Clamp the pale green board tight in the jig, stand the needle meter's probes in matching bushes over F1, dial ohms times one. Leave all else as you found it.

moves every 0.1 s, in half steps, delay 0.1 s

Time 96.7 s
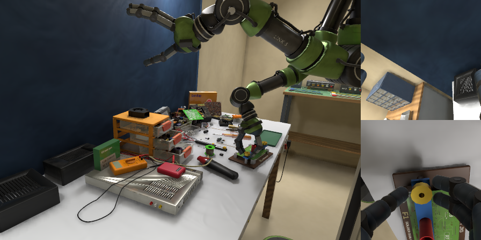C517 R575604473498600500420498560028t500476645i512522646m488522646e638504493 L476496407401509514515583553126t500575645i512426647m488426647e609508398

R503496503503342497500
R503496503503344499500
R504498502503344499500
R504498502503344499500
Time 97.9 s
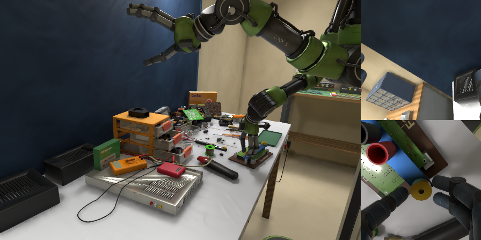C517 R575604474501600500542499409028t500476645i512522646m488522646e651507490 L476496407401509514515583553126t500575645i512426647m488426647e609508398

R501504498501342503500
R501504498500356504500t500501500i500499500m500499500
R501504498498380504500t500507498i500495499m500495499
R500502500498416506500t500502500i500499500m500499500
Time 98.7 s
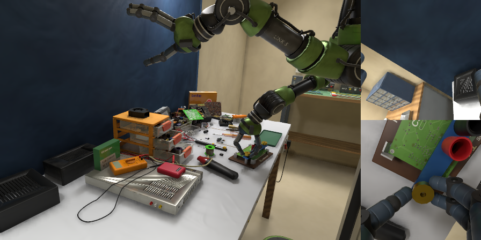C517 R575605474500600501599500488021t500481645i512519646m488519646e664508496 L476496407401509514515583553126t500575645i512426647m488426647e609508398

hold
Rt500504500i500497500m500496500
Ri500495500
hold
Rt500505498i500495498m500496498
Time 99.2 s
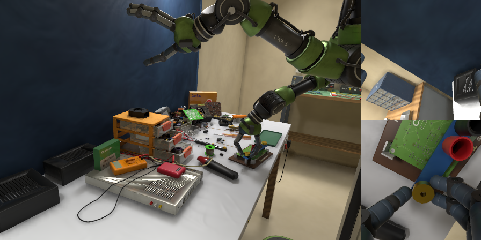C517 R575605474500600500599500488019t500482645i512518647m488518647e664508496 L476496407401509514515583553126t500575645i512426647m488426647e609508398

Rt500510495i500491496m500492496
Rt500513494i500489496m500490496
R500498500499504502500i500490496
R502498501500524500500t500515494i500488495m500488496
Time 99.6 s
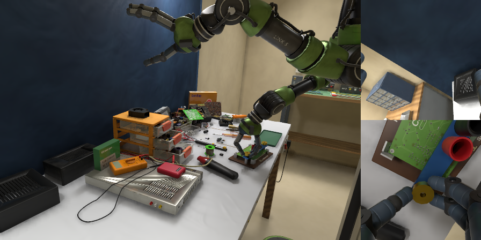C517 R575605474500600500599500487015t500484644i512517646m488516646e664508496 L476496407401509514515583553126t500575645i512426647m488426647e609508398

R502498501500550500500t500516493i500486494m500487495
R502498501500586500500t500517493i500486495m500486495
R502498501500618500500m500487495
R502498501499640502500
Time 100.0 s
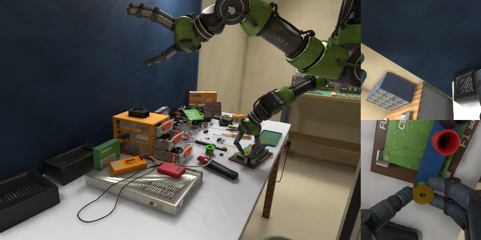C517 R575605474500600500592499460014t500484644i512516646m488515645e662508495 L476496408401509514515583553126t500575645i512426647m488426647e609508398

R502496501501650503500
R503496499502654501500
R503496499503654499500t500516493m500489496
R503496499501654498500
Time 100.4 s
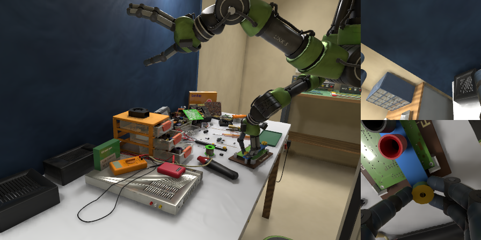C517 R575605474499600499526499403014t500484644i512516646m488515645e648506489 L476496408401509514515583553126t500575645i512426647m488426647e609508398

R503496499501654498500
R503496497501654498500
R502496496501654498500
R502496496499654497500t500516494i500488496
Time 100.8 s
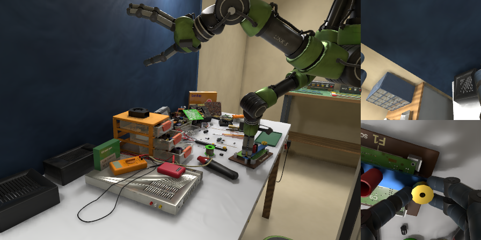C517 R575605474498600500455499411014t500484644i512515646m488515645e638504486 L476496408401509514515583553126t500575645i512426647m488426647e609508398

R502496496498654499500
R500496496498654499500
R500498496498654499500
R500498496496656498500t500515494i500490496m500491497
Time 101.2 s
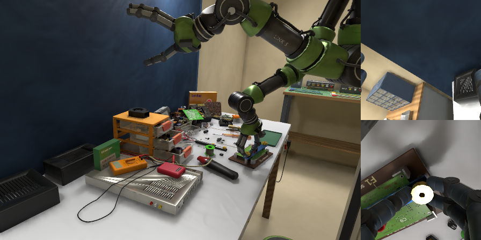C517 R576605474498600501402499483014t500483644i512515646m488514645e629501487 L476496407401509514515583553126t500575645i512426647m488426647e609508398

R500498496496656498500
R498498495496656500500
R497498497497654501500m500491497
R497498497497654501500t500514494i500491497
